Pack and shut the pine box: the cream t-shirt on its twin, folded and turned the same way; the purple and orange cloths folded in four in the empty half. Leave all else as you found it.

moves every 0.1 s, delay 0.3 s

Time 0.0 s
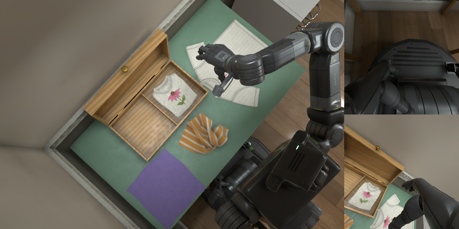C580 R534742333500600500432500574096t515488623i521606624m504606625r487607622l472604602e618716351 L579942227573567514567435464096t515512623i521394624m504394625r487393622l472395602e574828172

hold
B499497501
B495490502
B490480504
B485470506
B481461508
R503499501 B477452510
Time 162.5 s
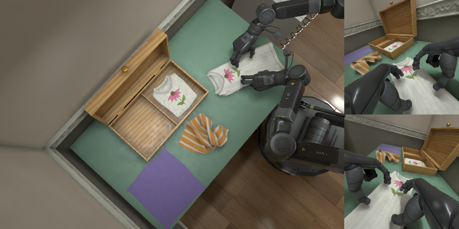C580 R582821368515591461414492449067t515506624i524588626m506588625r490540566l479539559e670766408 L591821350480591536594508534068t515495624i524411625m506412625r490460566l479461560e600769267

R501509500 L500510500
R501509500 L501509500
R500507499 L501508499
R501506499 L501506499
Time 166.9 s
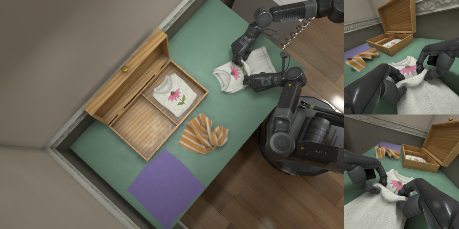C580 R581828368514591461414492449003t516539623i525557625m507557624r490542556l478542551e669771406 L590828350479591536594508534004t516459622i524440625m505441623r490457556l478458551e601773268

Rt503533483i495483493
R502500499 L502502499m500516493
R501496499 L501497499
R501492500 L501493500t502470485
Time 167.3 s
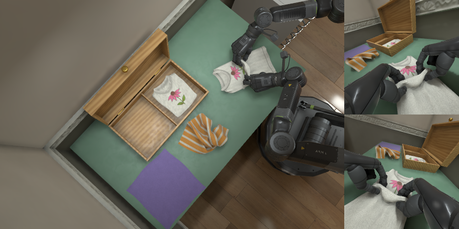C580 R582828368514591461414492449002t517539623i525557625m508555624r490542556l478542551e670771406 L590828350479591536594508534004t517460622i524441625m506441624r490457556l478458551e601773268

R501487500 L501488500i496518493
R501484500 L501484499e498490500
R501482499 L501482498t502469484m497516492e498488499
R501482499 L501482498
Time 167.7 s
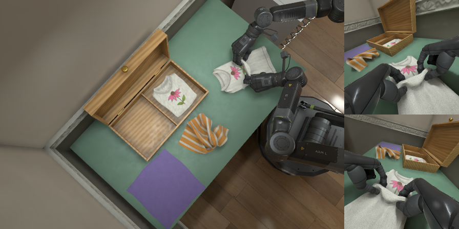C580 R582826368515591461415492449002t516539623i521557625m508555624r490542556l478542551e670770407 L590826350480591536594508534004t518460623i525441625m508442624r490457556l478458551e601772268

R501482499 L500482499m498517492
R501484499 L501485499
R501486500e499490501 L501486499
R500488500 L501488499t503468483i494518492m504513493
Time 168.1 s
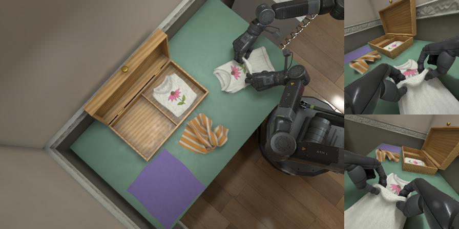C580 R582820368515591461414492449002t516539623i521557625m508555624r490542556l478542551e670766408 L591820350479591536594508534003t517460623i526442625m504443624r490457556l478458551e600768267

R500492500 L500492500
hold
L501499499
hold
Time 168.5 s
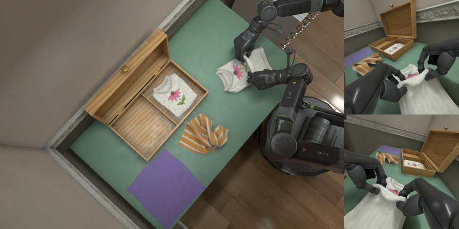C580 R582815368515591461414492449002t516539623i521557625m508555624r490542556l478542551e670763408 L591815350480591536594508534002t516460623i524442625m501446624r490457556l478458551e600766267

hold
hold
hold
R501494499 L501495499
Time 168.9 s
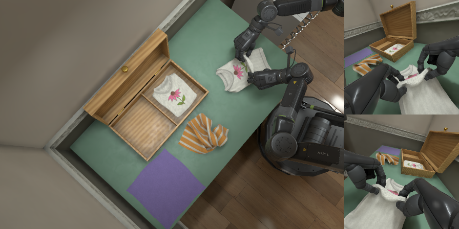C580 R582815368515591461415492449002t516539623i521557625m508555624r490542556l478542551e670763408 L591814350480591536594508533002t516460623i522441625m501446624r490457556l478458551e600766267

R501489499 L501489499
R501484500 L500484499
R501482500 L501482499e499489500
R501480499 L501481499e499487500
R501479499 L501479500
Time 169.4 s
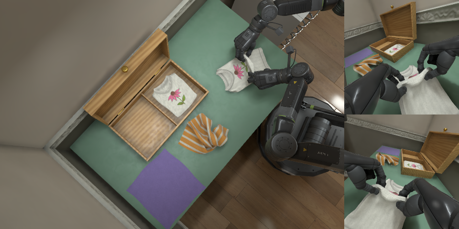C580 R582812368515591461414492449002t516539623i521557625m508555624r490542556l478542551e671761409 L591812350480591536594508534002t516460623i522441625m501446624r490457556l478458551e600764267

R501477500 L501477499
R501476500 L501476499
R500473499 L501474499
R501473499 L500473499
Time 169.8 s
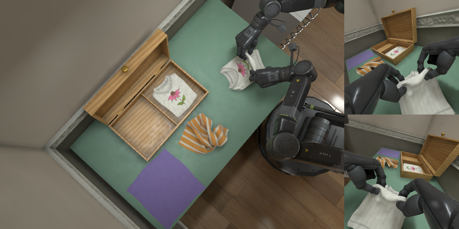C580 R582805368515591461414492449002t516539623i521557625m508555624r490542556l478542551e671757409 L591805350480591536594508534002t516460623i522441625m501446624r490457556l478458551e599759267

R501472499500501500500e500484499 L500472499500501500500e500484499
R501472499500502500500 L499471498500502500500e499484495
R501472498500506500500 L497472496500506500500e499484490
R501474496500510500500 L494474493500509500500e497488480
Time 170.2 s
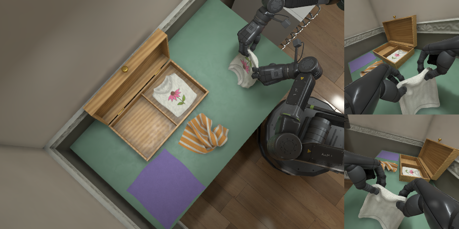C580 R582795368515591461414492449002t516539623i521557625m508555624r490542556l478542551e671752410 L591795350480591536594508533002t516460623i522441625m501446624r490457556l478458551e599754267

R501474496500512500500 L491474492500512500500e497489475
R502475496500512500500 L491476492500513500500e498490475
R502476495500513500500 L491477492501513501500
R502481494500513501500i499482492 L492481492501512501500
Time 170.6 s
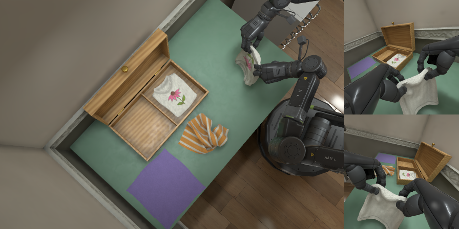C580 R582784368511591460410492457002t516539623i521557625m508555625r490542556l478542551e675744412 L589784349483591538597508525002t516460623i522441625m501446624r490457556l478458551e599749260

R502487493500513502500 L492487492500512502500
R503493492500513502500m497484491 L492492492500513502500
R503496491500512502500t503534483i495483493 L493496492501513502500
R503497491500512503500m498483491 L493497492501512502500
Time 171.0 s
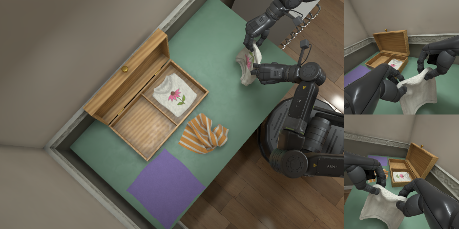C580 R582776366503591459404491474002t516539623i524556625m508555625r490542556l478542551e679736414 L585776346489591541599509507002t516460623i522441625m501446624r490457556l478458551e598746251

R503496491500512503500 L493497492501512503500m504512493
R504496491501512503500t505534482i496482492e507470491 L494497492501512503500
R503496491501512502500i496481492 L494497492501512502500
R503496491500512502500m496483491 L494497493501512502500m502513493
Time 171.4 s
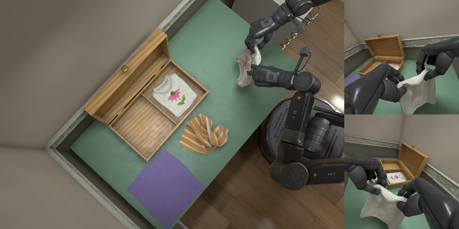C580 R582775362493591459401488491002t516539624i524557625m506555625r490542556l478542551e683729414 L582775343494590542599512490002t517460623i522441625m501446623r490457556l478458551e599748241

R503497492500511502500e502474485 L493496493501511502500
R503497493500511502500t505535482e500477484 L494496494501510502500
R503497493500511502500m500483490e501481486 L495497494501510502500
R503497493500510502500e499484486 L495498494500509502500
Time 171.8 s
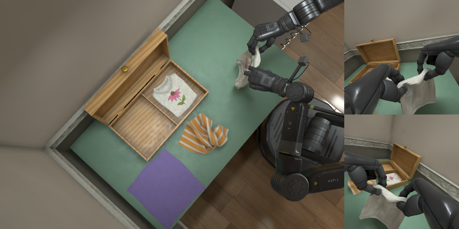C580 R583774359483591461401485507002t514539624i517556625m506555625r490542556l478542551e685716408 L580774340498590544595515473002t518460623i522441625m504446624r490457556l478458551e600750233

R503497494500509502500e499489490 L495498494500509502500
R503497495500509502500e499493493 L496496495501508502500
R503498495500508501500e498499497 L497497496501508502500
R502498495500507501500e497503500 L496497496500506502500
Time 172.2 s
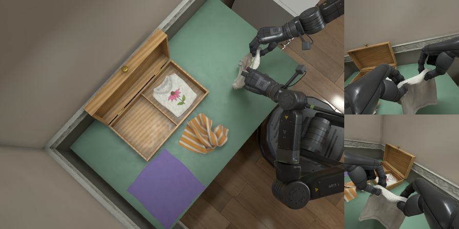C580 R583773356476590465404482520002t514539624i517556625m506555625r490542556l478542551e686709403 L577773338501590544590518461001t519460623i522441625m504446623r490457556l478458551e601751228

R502498496500506501500e497505502 L497497497500506501500
R502498497500505502500e497506503 L498497497500505501500
R502498499500503501500
hold
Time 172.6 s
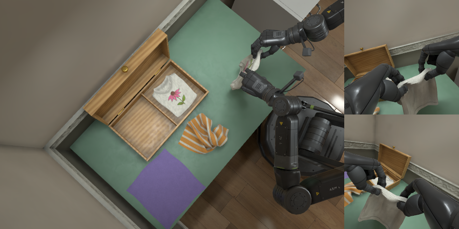C580 R584772354470590468407480530002t514539624i517556625m506555625r490542556l478542551e685709402 L575772336504589545585520452001t519460623i522441625m504447623r490457556l478458551e602752225

L501499500
hold
hold
hold
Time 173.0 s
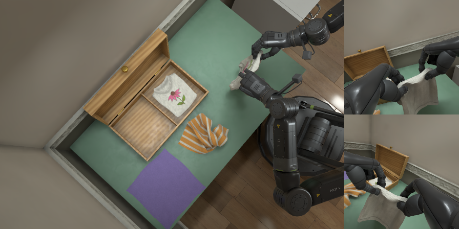C580 R584772354468590469408479533002t514539624i517556625m506555625r490542556l478542551e685710403 L575772335505589545584521449001t519460623i522441625m504447623r490457556l478458551e602752224

hold
hold
hold
hold
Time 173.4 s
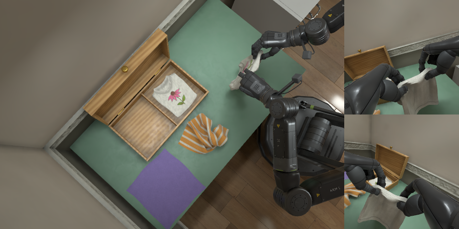C580 R584772354468590469408479533002t514539624i517556625m506555625r490542556l478542551e685710403 L575772335505589545584521449001t519460623i522441625m504447623r490457556l478458551e602752224

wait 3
B501503499
B504510496
B509520491
B513530487
B517539484
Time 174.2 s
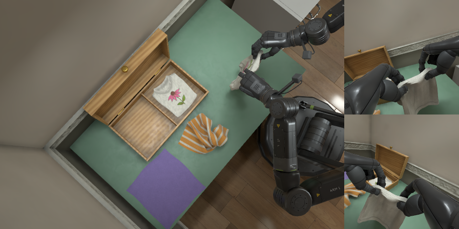C580 R583772354468589469408479534002t514539624i517556625m506555625r490542556l478542551e684710402 L575772335505590544583521449001t519460623i522441625m504447623r490457556l478458551e601752224

B520547481
B523553478
R501499499 B525558475
B527561474
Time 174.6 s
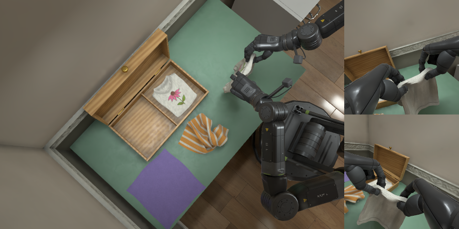C580 R573772349467589470410479538002t514539624i517556625m506555625r490542556l478542551e676710392 L563772331507589544581521445001t520460623i522441625m504447623r490457556l478458551e585752218

B529564473
B529565473
B529565472
B528563473
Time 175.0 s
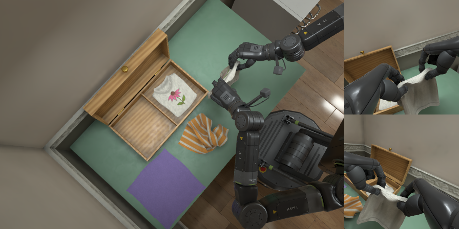C580 R556772341465590473413479544002t514539624i517556625m506555625r490542556l478542551e662710378 L545772324510589544577521439001t520460623i522441625m504447623r490457556l478458551e559752211

B526560475
B524555477
B521549480
R503498501 B518541483
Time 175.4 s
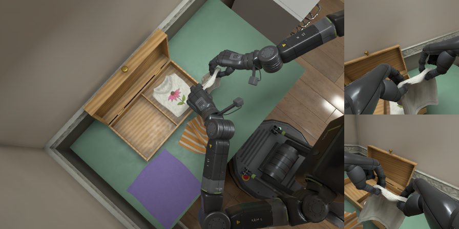C580 R537772335463590476416479551002t514539624i517556625m506555625r490542556l478542551e646710363 L525772319514589543572521434001t520460623i522441625m504447623r490457556l478458551e530752205

B514533486
B511524489
B506515493
hold
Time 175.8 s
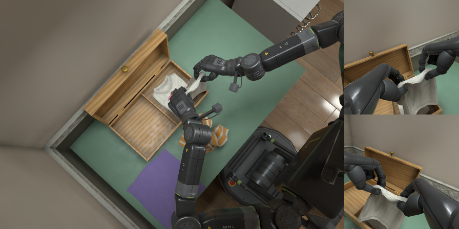C580 R525772332462590478419479555002t514539624i517556625m506555625r490542556l478542551e635710354 L512772316516589542568521430001t520460623i522441625m504447623r490457556l478458551e511752202

hold
hold
hold
hold
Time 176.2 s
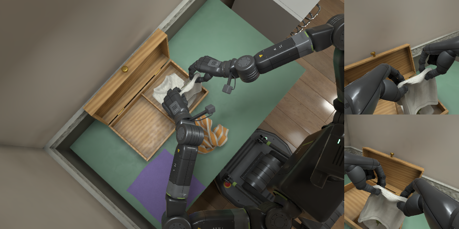C580 R522772331461590478420479556002t514539624i517556625m506555625r490542556l478542551e633710353 L509772316516589542567521429001t520460623i522441625m504447623r490457556l478458551e507752202

hold
hold
hold
hold
